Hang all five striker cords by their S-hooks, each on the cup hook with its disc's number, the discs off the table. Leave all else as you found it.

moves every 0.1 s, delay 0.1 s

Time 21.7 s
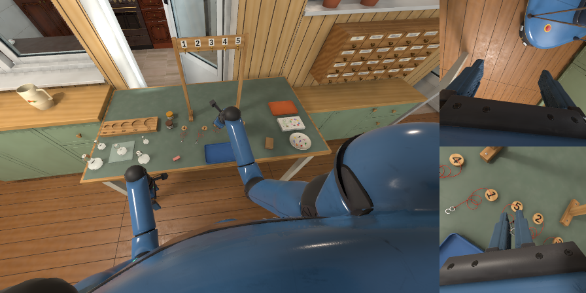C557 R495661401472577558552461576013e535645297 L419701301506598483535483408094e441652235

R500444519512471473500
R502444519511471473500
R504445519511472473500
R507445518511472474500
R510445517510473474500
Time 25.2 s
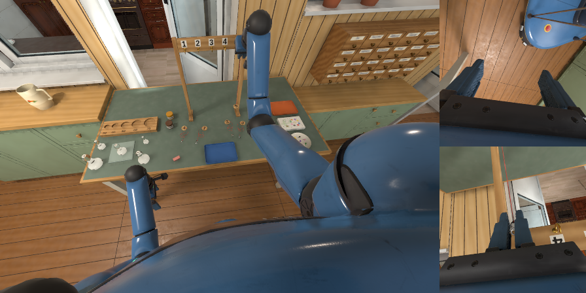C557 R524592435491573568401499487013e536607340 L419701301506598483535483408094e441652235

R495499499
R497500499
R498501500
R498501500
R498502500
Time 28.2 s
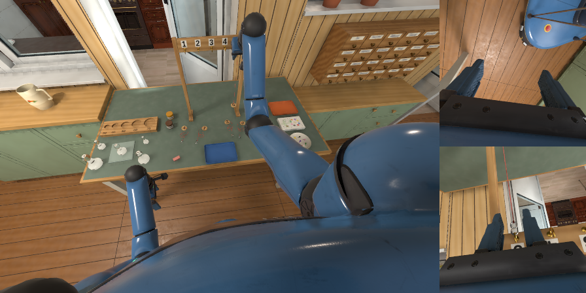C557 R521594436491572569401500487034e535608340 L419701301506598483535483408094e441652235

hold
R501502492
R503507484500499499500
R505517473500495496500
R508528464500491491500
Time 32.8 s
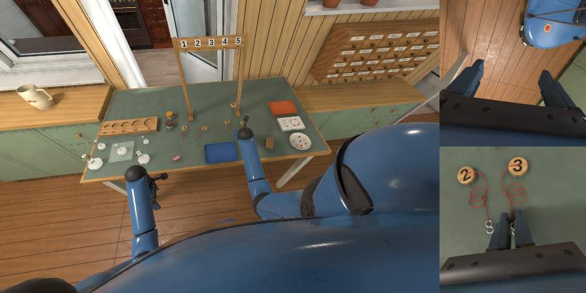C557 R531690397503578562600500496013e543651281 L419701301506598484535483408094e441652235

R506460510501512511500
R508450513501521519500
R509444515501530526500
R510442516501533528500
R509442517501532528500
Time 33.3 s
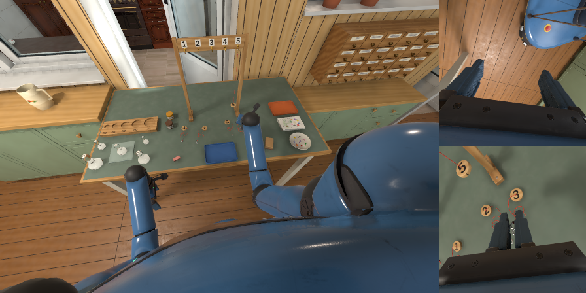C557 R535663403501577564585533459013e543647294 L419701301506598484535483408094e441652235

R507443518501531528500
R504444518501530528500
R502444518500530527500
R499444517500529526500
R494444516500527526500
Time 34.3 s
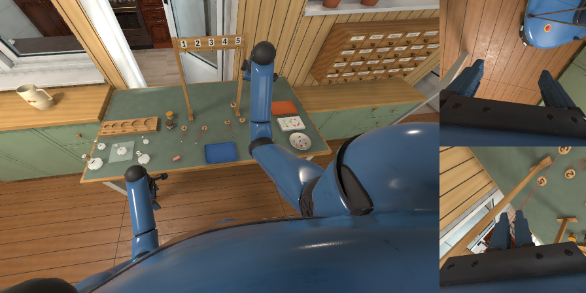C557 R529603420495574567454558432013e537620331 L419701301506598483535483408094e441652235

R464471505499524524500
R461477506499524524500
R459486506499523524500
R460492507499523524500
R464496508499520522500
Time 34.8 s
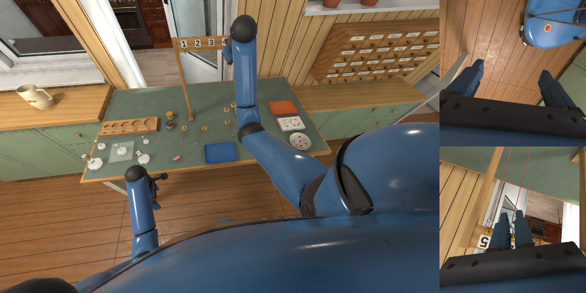C557 R510591423493573568413529460013e527612336 L419701301506598483535483408094e441652235

R470498508499517518500
R479500506499512513500
R487500503499507508500
R495500501500503504500
R499500500500501501500
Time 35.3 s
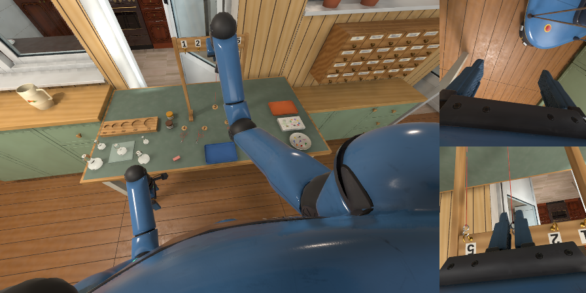C557 R496590427491572569401500486013e520608336 L419701301506598483535482408094e441652235

hold
R500499500500500500500
hold
hold
hold
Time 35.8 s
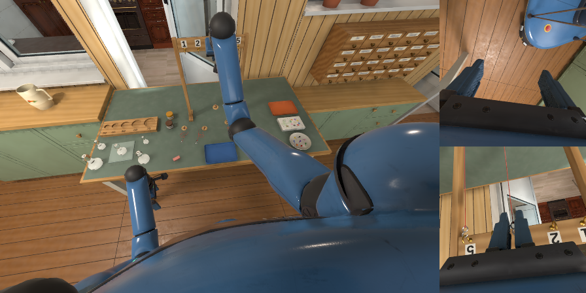C557 R496590427490572569401499487013e519608336 L419701301506598483535483408094e441652235

hold
hold
hold
hold
hold
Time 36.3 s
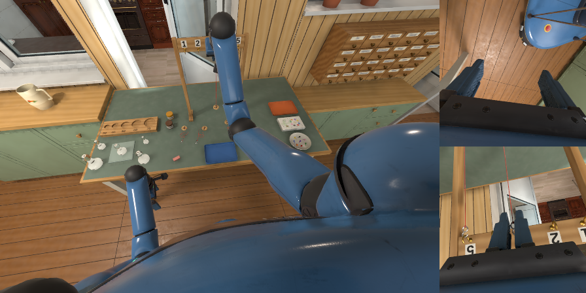C557 R496590427490572569401499487013e519608336 L419701301506598483535483408094e441652235

hold
hold
R499502506500501502500
R498504511499501504500
R497504511499501506500
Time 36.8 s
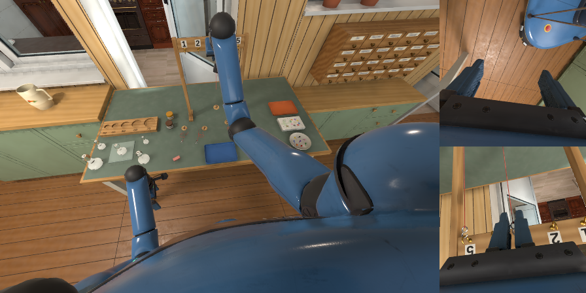C557 R495591428490572569401498488013e519607336 L419701301506598484535483408094e441652235

R496502509500500506500
R496501505500500503500
R496499501
R496499499
R497501499
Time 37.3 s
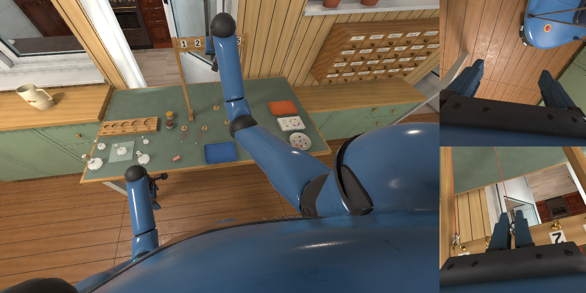C557 R493592432485572568401491488013e520606337 L419701301506598483535483408094e441652235

R497502500
R498502500
R499502500
R499502500
R499502500
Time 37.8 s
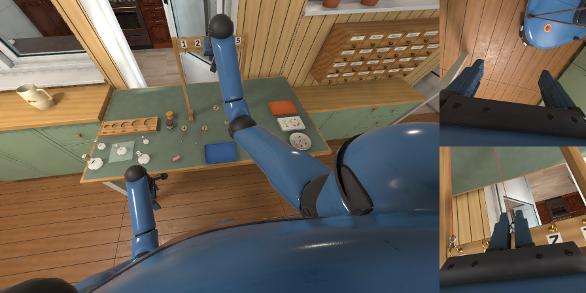C557 R492593432486572568401491488013e520606337 L419701301506598483535482408094e441652235

R499501500500500500521
hold
hold
hold
hold
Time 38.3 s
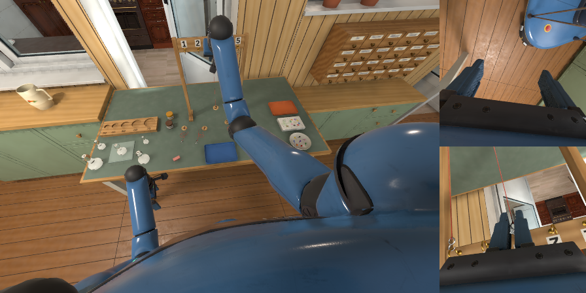C557 R492594432486572568401491488018e520606337 L419701301506598483535483408094e441652235

hold
hold
hold
hold
hold
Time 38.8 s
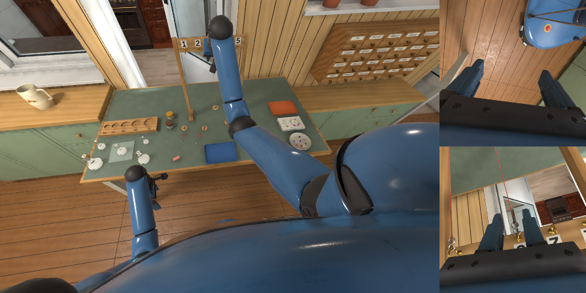C557 R492594432486572568401491488034e520606337 L419701301506598483535483408094e441652235

hold
R500500499
hold
hold
hold
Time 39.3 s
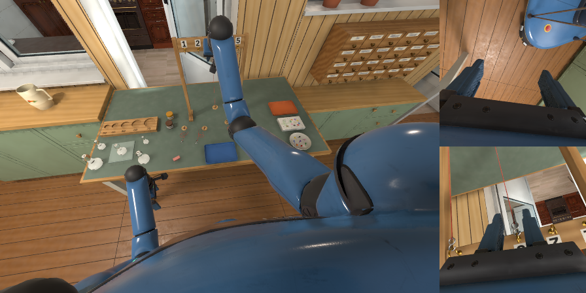C557 R492594432486572568401491488034e520606337 L419701301506598483535483408094e441652235

hold
hold
hold
R501500499
R502502494
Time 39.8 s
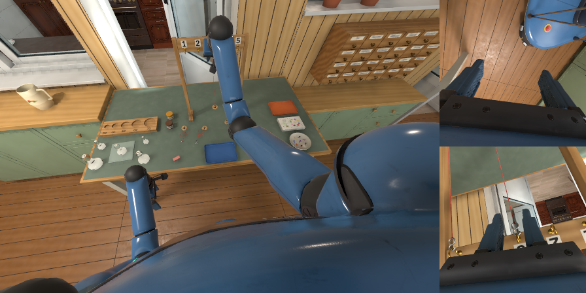C557 R492594432486572568401491488034e520606337 L419701301506598483535483408094e441652235

R503505486500499499500
R507515476501496496500
R512525468502491491500
R517532469503483482500
R519536474504476475500
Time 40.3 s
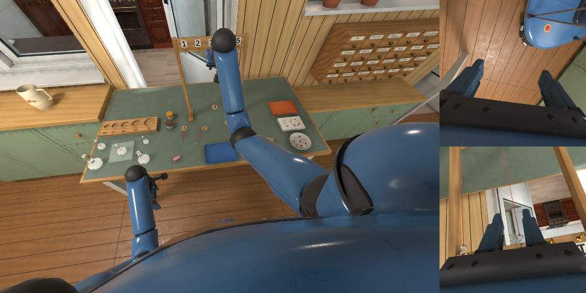C557 R495600422486572568402498481034e522617330 L419701301506598483535482408094e441652235

R520539478504472472500
R520540481504471471500
R519540484504471471500
R518540486503471471500
R517540488503471471500
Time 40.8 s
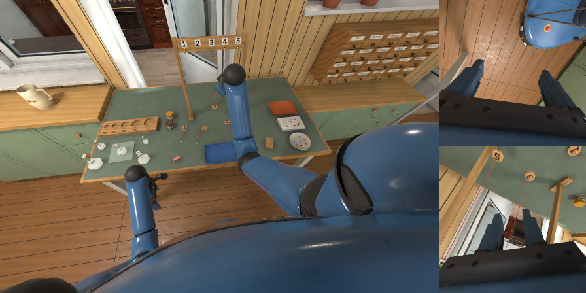C557 R505622410488573567435546439034e529634315 L419701301506598483535482408094e441652235

R516540489503471471500
R515540490503471471500
R514541491503470471500
R513542492503470471500
R512541493503470471500
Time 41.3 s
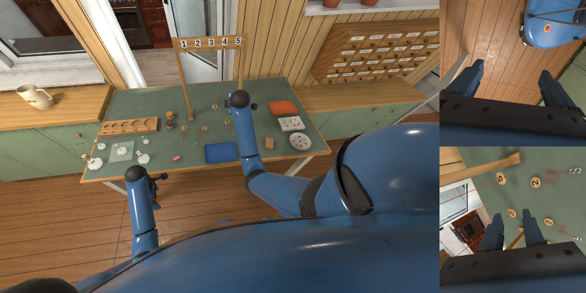C557 R514644404492575566509566426034e536644301 L419701301506598483535483408094e441652235

R510542494502469471500
R508543494502469471500
R506543494502468471500
R505543495501467471500
R503540496501467470500
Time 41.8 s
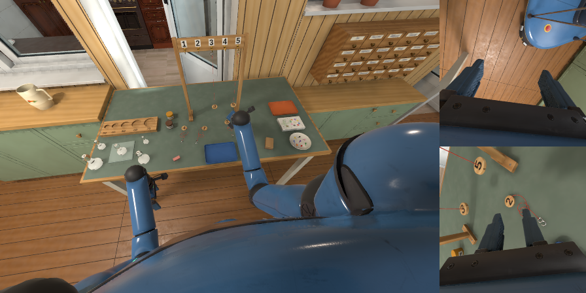C557 R519671401495576564584538461034e540649288 L419701301506598483535483408094e441652235

R500534496501468471500
R499524497501476479500
R499514498501485487500
R499506499500493494500
R500502500500498498500
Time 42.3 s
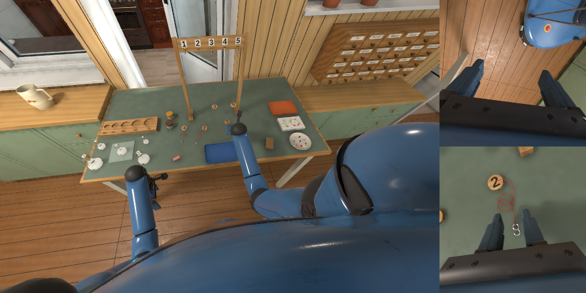C557 R519684399497577564600502502034e540650285 L419701301506598483535483408094e441652235

R500500500
hold
hold
hold
R500506500
R500512500500501500500
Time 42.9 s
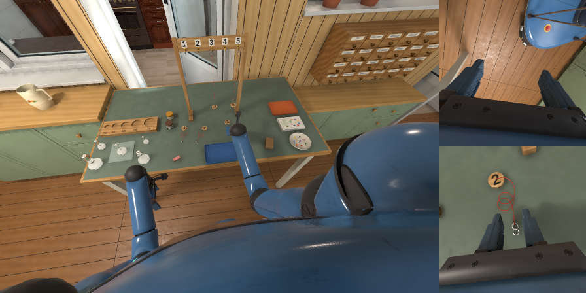C557 R519686399498577564600500504034e540650285 L419701301506598483535483408094e441652235

R500513500
R500509499
R500505499
hold
R500501500500500500477
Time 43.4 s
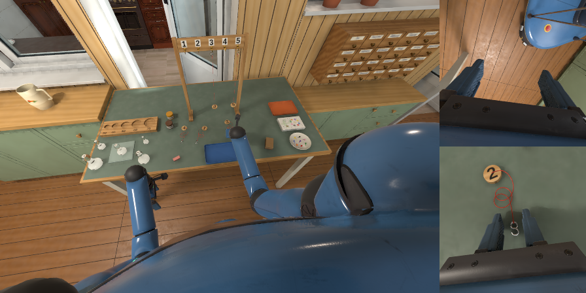C557 R519690399498577564600500503034e540650284 L419701301506598483535483408094e441652235

hold
hold
hold
hold
hold
R501501500500500501496
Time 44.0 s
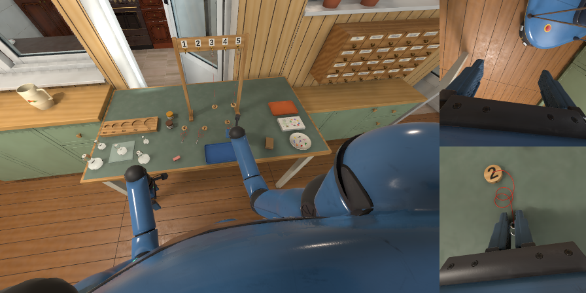C557 R519690399498577564600500503013e540650285 L419701301506598484535483408094e441652235

hold
hold
hold
R500495502
R499487504499501501500
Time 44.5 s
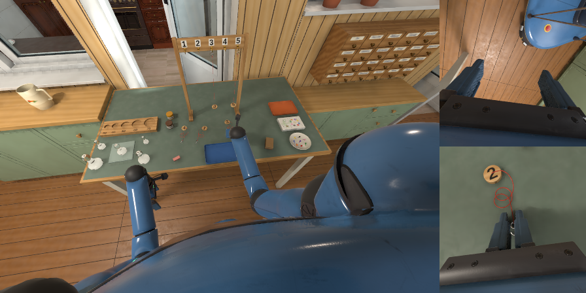C557 R519690399498577564600500503013e540650285 L419701301506598484535483408094e441652235

R498472507500506505500
R498459510500513510500
R498449514500523519500
R498444516499531527500
R497443517499534530500
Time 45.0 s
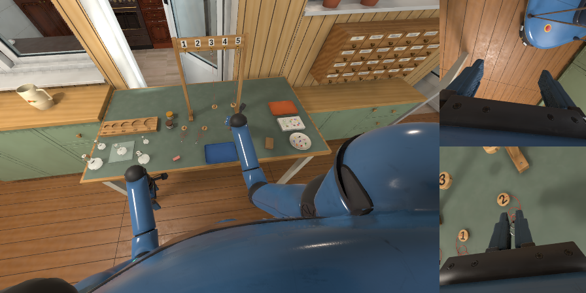C557 R518667406497577564591528470013e538647294 L419701301506598484535483408094e441652235

R496443517499534530500
R494443518499534530500
R491443518499534530500
R488444517499533529500
R487445516499532529500
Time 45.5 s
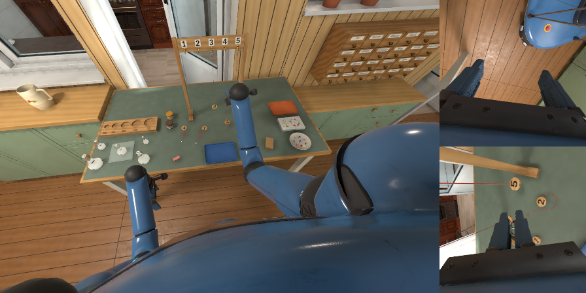C557 R514635415496575566528564428013e533636313 L419701301506598483535483408094e441652235

R484445514498532529500
R482445512498531529500
R479447509499531529500
R476451506499531529500
R474457503498530528500
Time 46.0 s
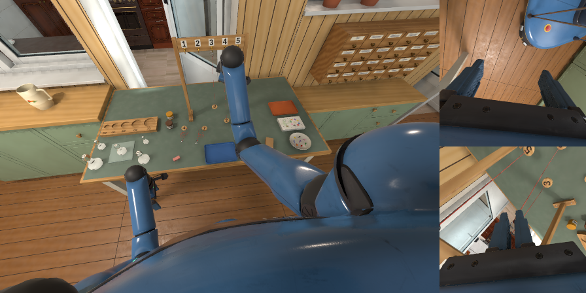C557 R503606421494574567449555434013e524620329 L419701301506598483535483408094e441652235

R471464501498529528500
R467471501498529528500
R463477502498528527500
R460485503498524524500
R461491504499519520500
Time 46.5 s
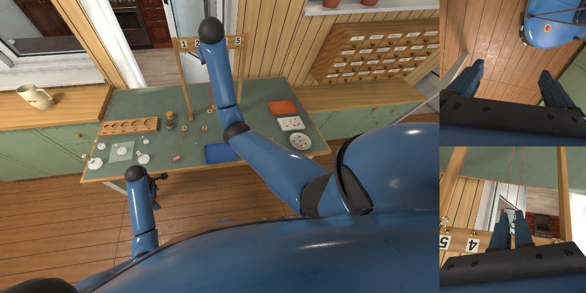C557 R484591423492573568405515473013e512607334 L419701301506598483535483408094e441652235

R469496504500513513500
R479498503500508508500
R489500501
hold
R500500500500500500500
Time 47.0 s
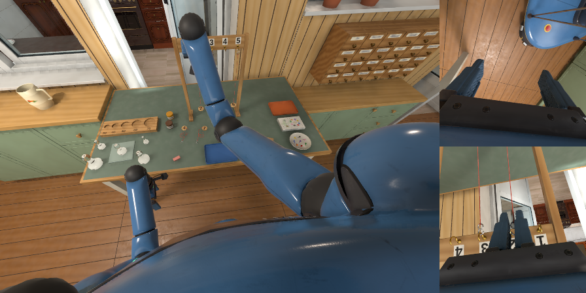C557 R474590424492572569401501487013e507603333 L419701301506598483535483408094e441652235

hold
hold
hold
hold
hold
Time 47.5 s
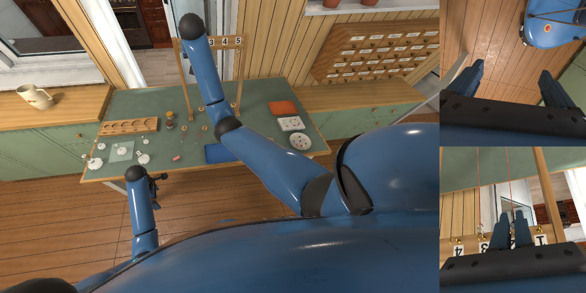C557 R474590424492572568401501487013e507603333 L419701301506598483535483408094e441652235

hold
hold
hold
hold
hold
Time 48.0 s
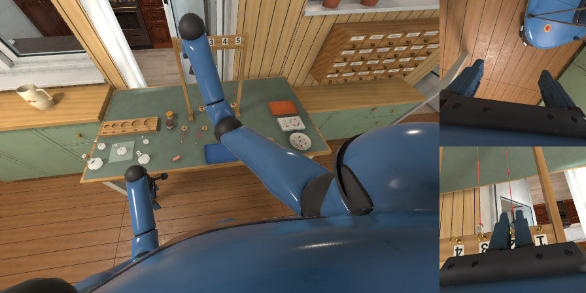C557 R474590424492572568401501487013e507603333 L419701301506598483535483408094e441652235

hold
hold
hold
R500501506
R500503511
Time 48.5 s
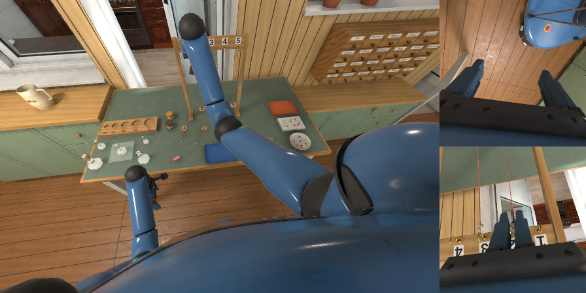C557 R474591424492572569401501487013e507603333 L419701301506598483535483408094e441652235

R500503512
R501502510500500501500
R503500506
R504499503
R504500501
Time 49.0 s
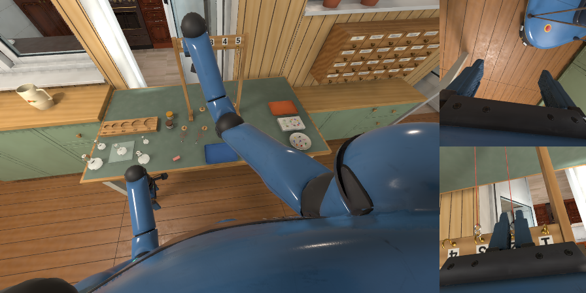C557 R475592429491573568401500487013e508601335 L419701301506598483535482408094e441652235

R503501500
R503501500
R503501500
R502502500
R501503500
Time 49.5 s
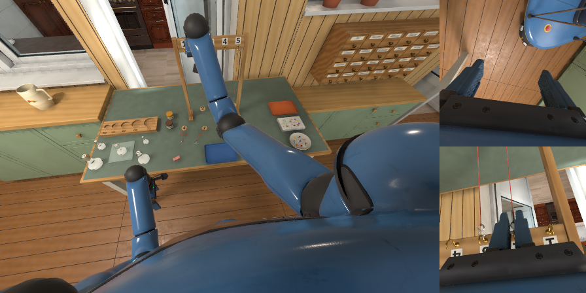C557 R476592430491572568401500487013e509601335 L419701301506598483535482408094e441652235

hold
R500501500500500500521
hold
hold
hold
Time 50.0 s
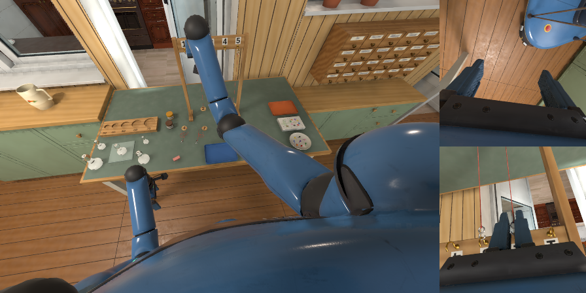C557 R477593430491572568401500487013e509602335 L419701301506598483535483408094e441652235

hold
hold
hold
hold
hold
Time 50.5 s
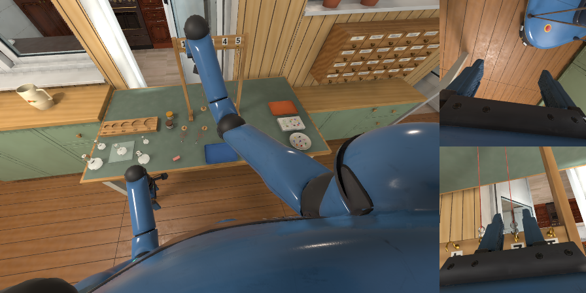C557 R477593430491572568401500487034e509602335 L419701301506598483535483408094e441652235

hold
hold
hold
hold
hold
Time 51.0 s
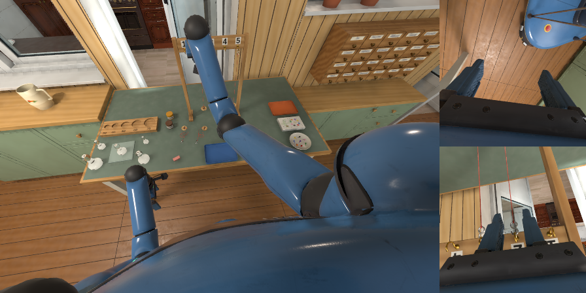C557 R477593430491572568401500487034e509602335 L419701301506598483535483408094e441652235

hold
hold
hold
hold
hold
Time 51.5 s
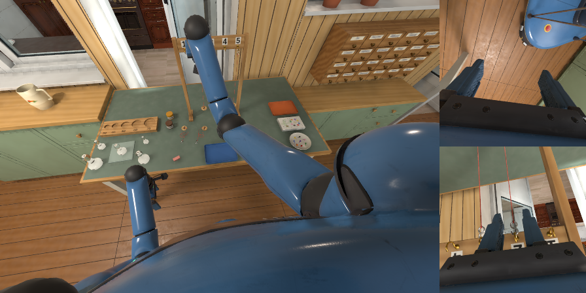C557 R477593430491572568401500487034e509602335 L419701301506598483535483408094e441652235

hold
hold
R501503493
R502507483500500499500
R501517471500496495500
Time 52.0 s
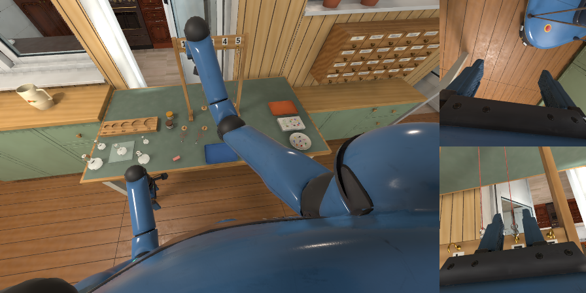C557 R477595428491573568401500487034e509603334 L419701301506598483535482408094e441652235

R500528463501491491500
R500536463502484483500
R499540467502478475500
R498542471501474471500
R497544474501473470500
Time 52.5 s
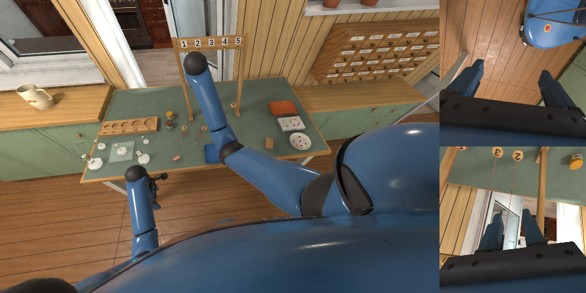C557 R477612410495573568413530461034e511622321 L419701301506598483535483408094e441652235

R497545477500472470500
R496545479500471469500
R495545481500471469500
R494545482499470469500
R493545484498469469500
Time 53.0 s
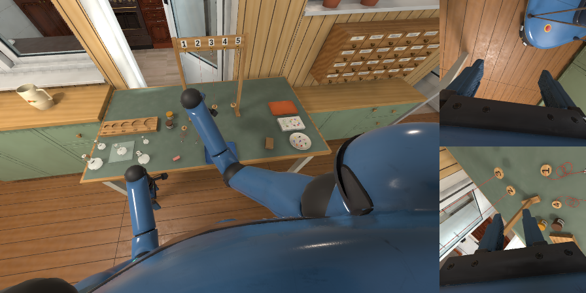C557 R474637398501574567476565428034e514635305 L419701301506598483535483408094e441652235

R493546486498469468500
R492547487498468468500
R491547488497468468500
R491548489496467467500
R491548490496466467500
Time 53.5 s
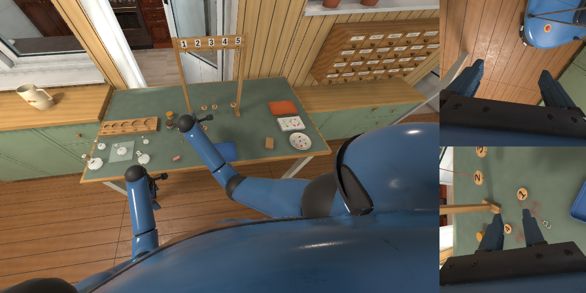C557 R469666390508576565565545439034e517642294 L419701301506598483535483408094e441652235

R492545492496467468500
R492538494495469470500
R494527496496476478500
R497515498497485487500
R499507499499493494500
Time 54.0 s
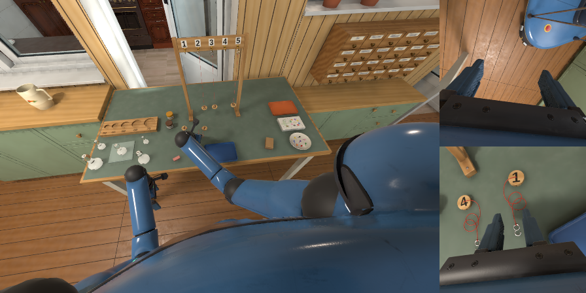C557 R466684387512576564598502480034e515642293 L419701301506598483535483408094e441652235

hold
hold
hold
R500506500500499500500
R500513500
R500513500500499500500
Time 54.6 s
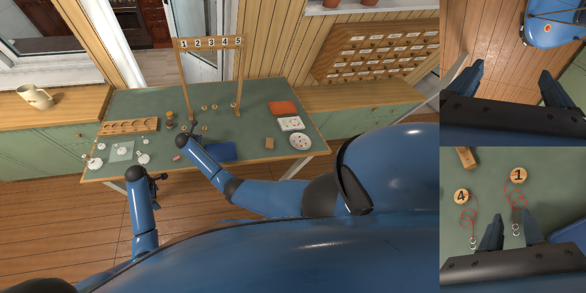C557 R466686387511576564598500482034e515642293 L419701301506598483535483408094e441652235

R500509500
R500505500
hold
R500501500
hold
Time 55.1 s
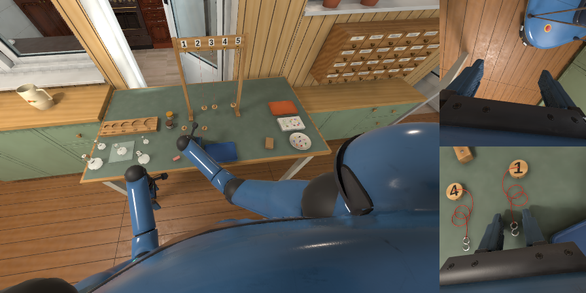C557 R465690387511575565599500483034e515642293 L419701301506598484535483408094e441652235

R500501500499500500477
hold
hold
hold
hold
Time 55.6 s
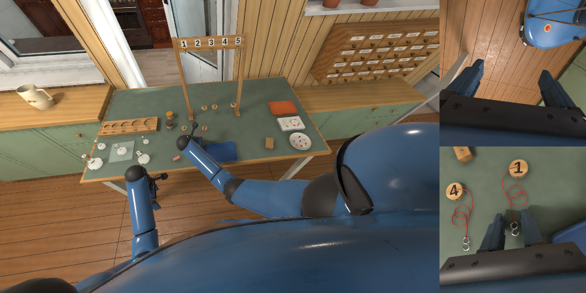C557 R465690387511576564599500483023e515642293 L419701301506598484535483408094e441652235

hold
R501501500500500500496
hold
hold
hold
R501496501500501501500
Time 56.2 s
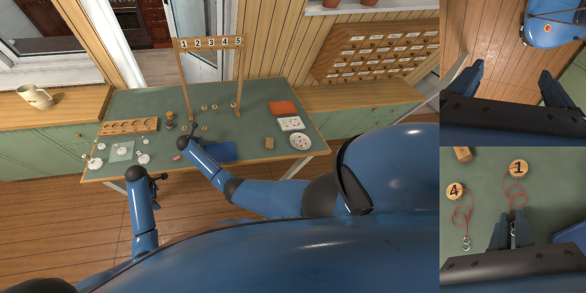C557 R465690387511576564599500483013e515642293 L419701301506598484535483408094e441652235

R502488503500503503500
R503475506501508508500
R505464510503514513500
R508456512504523521500
R510451514504530528500
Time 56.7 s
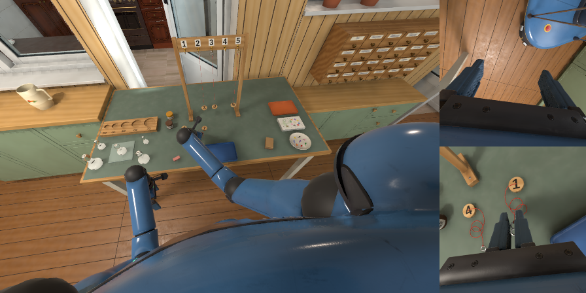C557 R467678390510576565593516467013e516642294 L419701301506598483535483408094e441652235

R510450516504533531500
R509450517503533531500
R508450518503532530500
R508451518503531530500
R507452518502530529500
